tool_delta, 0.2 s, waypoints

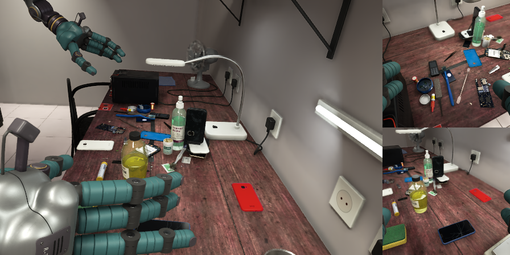R -118 305 390, 40 29 87, 91 -2 -41, 202, tips 0 -119 232, 37 116 235, 0 116 235, -37 165 206. L -355 287 1185, 82 53 -21, -29 7 -95, 169, tips 0 103 233, 37 -95 235, 0 -95 235, -37 -164 207. Camera 525, 4 43 90, 100 -9 0

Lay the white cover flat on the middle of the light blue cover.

R500500500500500500500t500500500r500500500 L491548526502488494484t500493499i500511500m500511500r500500500
